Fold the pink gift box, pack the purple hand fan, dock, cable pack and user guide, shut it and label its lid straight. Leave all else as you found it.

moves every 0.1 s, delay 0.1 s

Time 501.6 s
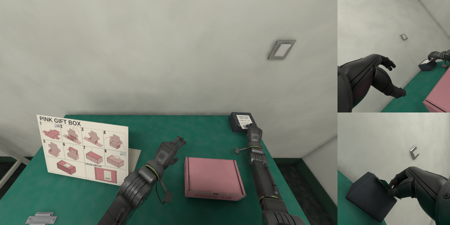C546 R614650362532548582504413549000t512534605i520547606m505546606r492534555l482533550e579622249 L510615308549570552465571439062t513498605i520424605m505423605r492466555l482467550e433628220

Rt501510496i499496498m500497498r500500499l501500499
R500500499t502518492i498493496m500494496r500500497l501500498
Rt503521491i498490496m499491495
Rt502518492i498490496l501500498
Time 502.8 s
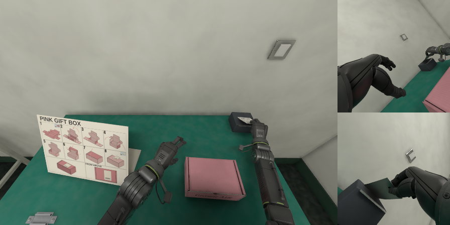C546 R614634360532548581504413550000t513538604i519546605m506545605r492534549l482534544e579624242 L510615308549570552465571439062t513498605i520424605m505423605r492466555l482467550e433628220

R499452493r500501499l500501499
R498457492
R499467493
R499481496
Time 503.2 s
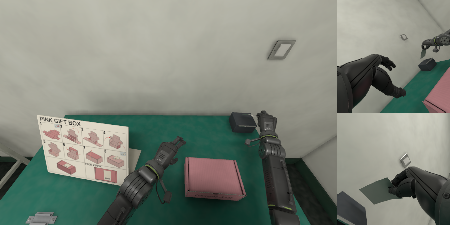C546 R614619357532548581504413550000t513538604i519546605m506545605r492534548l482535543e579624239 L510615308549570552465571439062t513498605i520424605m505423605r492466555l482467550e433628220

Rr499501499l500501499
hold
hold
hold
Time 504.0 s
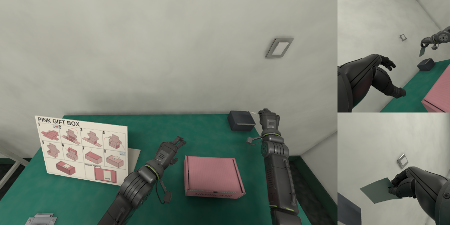C546 R613619356532548581504413550000t513538604i519546605m506545605r491535547l482536543e577624237 L509615307549570552465570438062t513498605i520424605m505423605r492466555l482467550e431627217

B465538458
Rt502516493m498490494r500501500 B461543453
B459544452
B461542454
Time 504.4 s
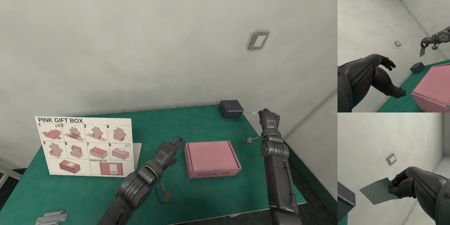C546 R614617357532548582504413549000t512538604i519546605m504545605r491536547l482536543e579624239 L510615308549569552465571439062t513498605i520424605m505423605r492466555l482467550e433628220

B466538459
B473530467
Rm502491495 B481520478
B491509490
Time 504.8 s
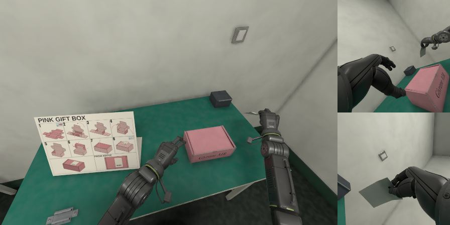C546 R615617358533547582503413549000t512538604i519546605m504545605r491536547l482536543e581624240 L510615309550569553465571439062t513498605i520424605m505423605r492466555l482467550e434628221

hold
hold
hold
hold
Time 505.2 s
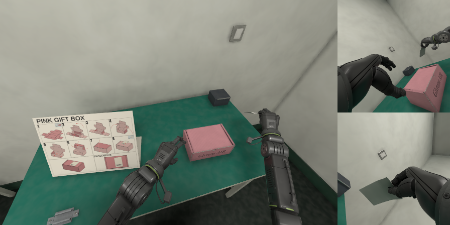C546 R614618357532548582504413550000t513538604i519546605m507545604r491536547l482536543e578624238 L510615308549570552465571438062t513498605i520424605m505423605r492466555l482467550e432628219

hold
hold
hold
hold
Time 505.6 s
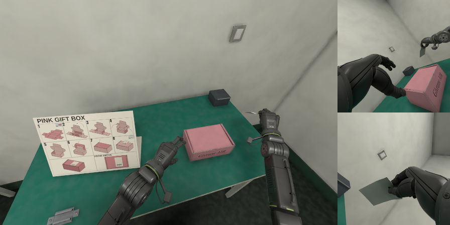C546 R614618357532548582504413549000t513538604i519546605m507545604r491536547l482536543e579624239 L510615308549570552465571439062t513498605i520424605m505423605r492466555l482467550e433628220

R478501493500496499500
R455501486500492498500
R439502481500490498500
R436502480500489498500
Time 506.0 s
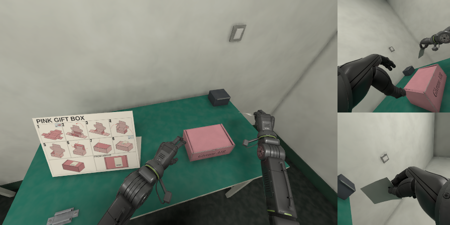C546 R602618354527548583499413550000t513538604i519546605m507545604r491536547l482536543e575626233 L510615308549570552465571439062t513498605i520424605m505423605r492466555l482467550e433628220

R436502481500489498500
R436502481500488498500t501516493i499491496m497490494
R436502481501488498500
R436504481501488498500
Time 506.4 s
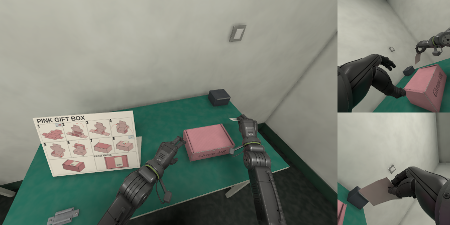C546 R579619348517547586490414549000t513538604i520546605m505545604r491536547l482536543e570627225 L510615308549570552465571439062t513498605i520424605m505423605r492466555l482467550e433628220

R437508481501491498500i498492497m499491495
R441512483500494499500
R459510488
R479505494500498500500
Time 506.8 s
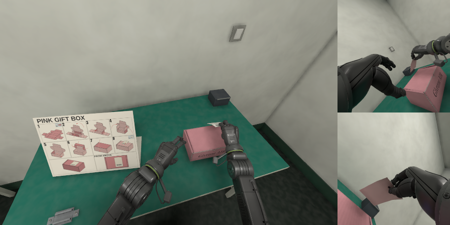C546 R559623342511547588485414548000t512538604i520546605m503545604r491536547l482536543e560628219 L510615308549570552465571439062t513498605i520424605m505423605r492466555l482467550e433628220

Ri498491496m501492496
hold
hold
hold
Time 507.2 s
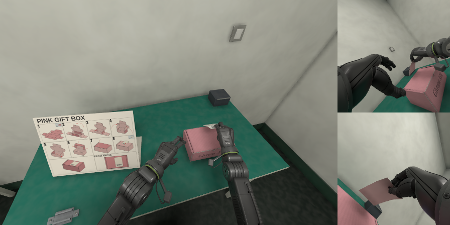C546 R558623342510547588484414548000t513538604i520546605m504545605r491536547l482536543e560628219 L510615308549570552465571439062t513498605i520424605m505423605r492466555l482467550e433628220

hold
R501507499500499500500
R502515500500498500500
R503520498
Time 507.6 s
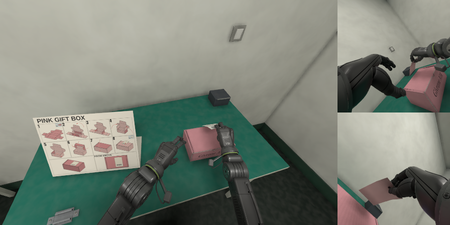C546 R558625342510547588484414548000t513538604i520546605m504545605r491536547l482536543e562628219 L510615308549570552465571439062t513498605i520424605m505423605r492466555l482467550e433628220

R502518496
R502517492
R501517489
R501519488
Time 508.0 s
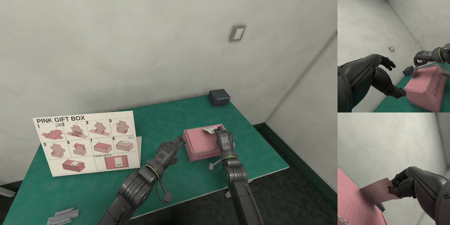C546 R559632340509547588483414548000t513538604i520546605m504545605r491536547l482536543e563628217 L510615308549570552465571439062t513498605i520424605m505423605r492466555l482467550e433628220

R502519489
R502519491
R501518492
R500516494
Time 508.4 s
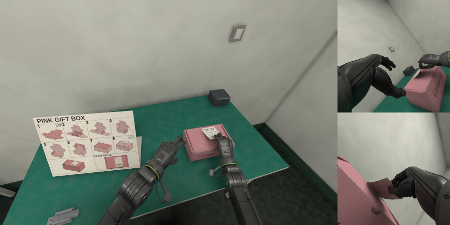C546 R559639337509547588483414548000t513538604i520546605m504545605r491536547l482536543e564627214 L510615308549570552465571439062t513498605i520424605m505423605r492466555l482467550e433628220

R500512496t501515493m501491495
R500507498
hold
hold
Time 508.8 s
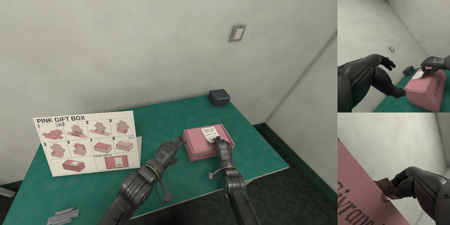C546 R560642336509547588483414548000t513537604i520546605m506545605r491536547l482536543e564627214 L510615308549570552465571439062t513498605i520424605m505423605r492466555l482467550e433628220

hold
R499498501492500498500t500512495i498493497m499493496
R498497504483500496500t500504499i499498499m499498499
R498496507474500495500t500499500i500501500m500501500
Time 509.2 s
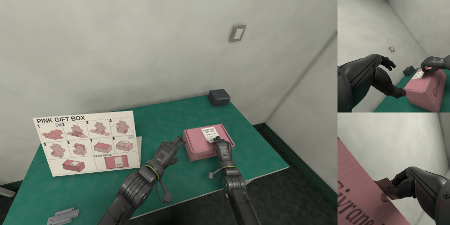C546 R559642337510554584482418555000t513537604i520546605m506545605r491536547l482536543e564627214 L510615308549570552465571439062t513498605i520424605m505423605r492466555l482467550e433628220

R497495508468500494500t500499500i500502500m500501500
R497495508464500493500t500498500i500502500m501502500e509503529
R497497508462500492500t500497500i500503500m500502500e523500541
R498499508462500492500t501492500i500506500m500506500r500499501l500499501e526497552
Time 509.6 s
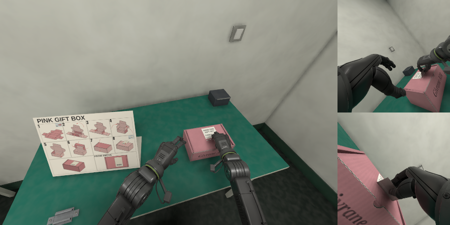C546 R559642339515582555476449582000t511536604i520548605m506548605r491536547l482536543e567628223 L510615308549570552465571439062t513498605i520424605m505423605r492466555l482467550e433628220

R499501509462501492500t503483500i500511500m500511500r500500503l501498502
R499503509464501493500t503473500i500515500m500515500r500499503l501497504
R498504508467500494500t503466499i500518500m500518500r500498504l500499504
R497503508474499495500t503466497i500519501m499518501r500499505
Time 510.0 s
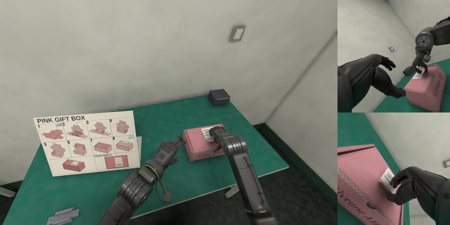C546 R558644341523596516475490596036t514514604i520563605m506563605r492535550l482533546e571626243 L510615308549570552465571439062t513498605i520424605m505423605r492466555l482467550e433628220

R492497509482498497500t501469495i500515500m499515500r500499504l500500501e542472548
R498499502487500498500t502479495i500508500r500500503l500500501e568459539
R505502495t502489497l501500501e563462525
R507504492t502497499r500500501e535477509
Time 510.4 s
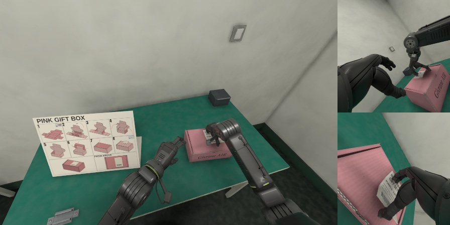C546 R558643342527596498474509596081t516484599i520579605m505577605r492534555l482533548e587615257 L510615308549570552465571439062t513498605i520424605m505423605r492466555l482467550e433628220

R503503493t497510504r500500501l501500502e517489501
R501502495499500500500t497520506i500492501m500496500r500500499e511493500
R501502495t498527506i500488501m500492500r500500498l500500499e509493500
R501502495t500527503i500485501m500490499e509493500
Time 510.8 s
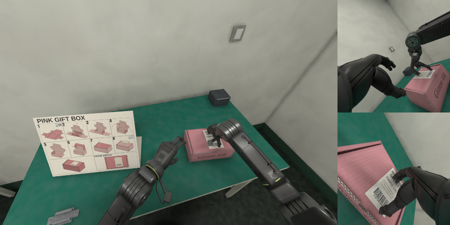C546 R559643341527596498474509596063t513501604i520578605m505574605r492534554l482533549e593612257 L510615308549570552465571439062t513498605i520424605m505423605r492466555l482467550e433628220

R501502494t499501500i500499500m500503500r500500501l500500501e509494500
R501502494e509494500
R500502495i501506500e509494501
R502501502i501505500e508491505
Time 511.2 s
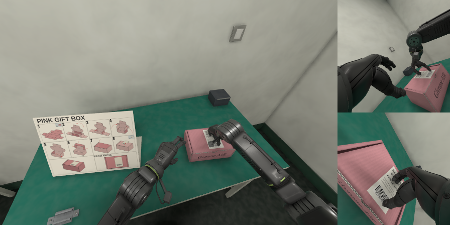C546 R559643339527596497474510596060t512503605i519576605m505576605r492534555l482533550e596609257 L510615308549570552465571439062t513498605i520424605m505423605r492466555l482467550e433628220

R505500512e506488513
R505500522e501488519
R501501528e493492522
R497501524
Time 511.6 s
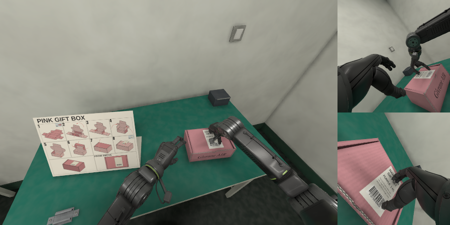C546 R560643346527596497474510596062t512502604i520576605m505577605r492534555l482533550e597605263 L510615308549570552465571439062t513498605i520424605m505423605r492466555l482467550e433628220

R496501514i501504500
R499502498i501505499
R503502480i501506499
R506503465502500501500
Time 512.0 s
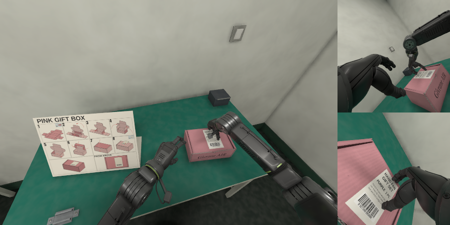C546 R560643347526596497474510596064t512502604i520581605m505577605r492534555l482533550e596605263 L510615308549570552465571439062t513498605i520424605m505423605r492466555l482467550e433628220

R508503456505500501500
R508506452513500503500i501498501
R508509451523500505500i500498501e526500429
R506508459524500505500i500497501e518500433
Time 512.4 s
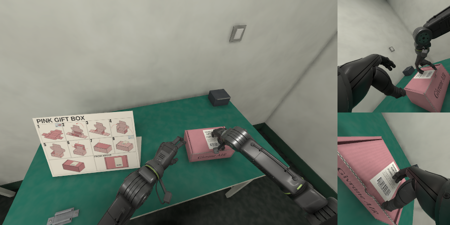C546 R563645332524597511475495597065t512502604i521581605m505577605r492534555l482533550e606605245 L510615308549570552465571439062t513498605i520424605m505423605r492466555l482467550e433628220

R502504474516499503500i499497500
Ri499497500
hold
hold
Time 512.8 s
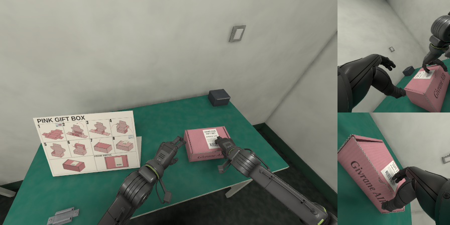C546 R564646326521595525474481595063t512502604i520577605m505577605r492534555l482533550e608605235 L510615308549570552465571439062t513498605i520424605m505423605r492466555l482467550e433628220

hold
R500496495510500502500
R501490492519500504500
R501477488525500505500
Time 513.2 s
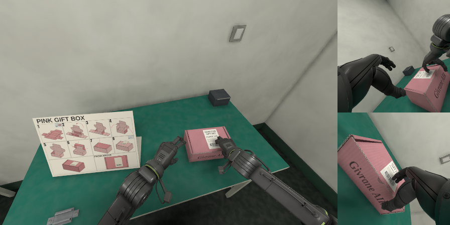C546 R564645325519592533475472593063t512501604i520577605m505577605r492534555l482533550e608605230 L510615308549570552465571439062t513498605i520424605m505423605r492466555l482467550e433628220

R501463488526500505500
R500452489523500504500
R500450492519500503500
R500463495513500502500
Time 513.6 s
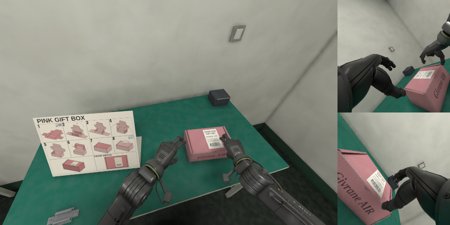C546 R565630323514581558477446581063t512502604i520577605m505577605r492534555l482533550e607605217 L510615309549570552465571439062t513498605i520424605m505423605r492466555l482467550e433628220

hold
hold
hold
R499499499
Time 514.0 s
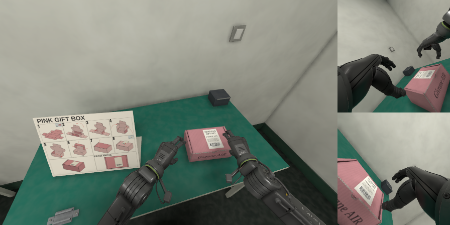C546 R565625323514577562478441578063t512502604i520577605m505577605r492534555l482533550e606605215 L510615308549570552465571439062t513498605i520424605m505423605r492466555l482467550e433628220

hold
hold
hold
hold
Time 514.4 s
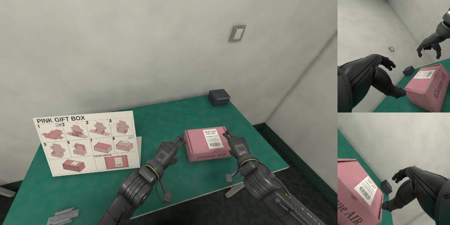C546 R565625323514577562478441578063t512502604i520577605m505577605r492534555l482533550e606605215 L510615308549570552465571439062t513498605i520424605m505423605r492466555l482467550e433628220

hold
hold
hold
hold
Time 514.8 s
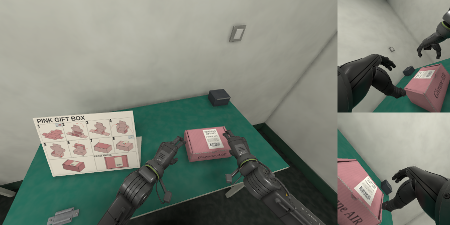C546 R565625323514577562478441578063t512502604i520577605m505577605r492534555l482533550e606605215 L510615308549570552465571439062t513498605i520424605m505423605r492466555l482467550e433628220

done
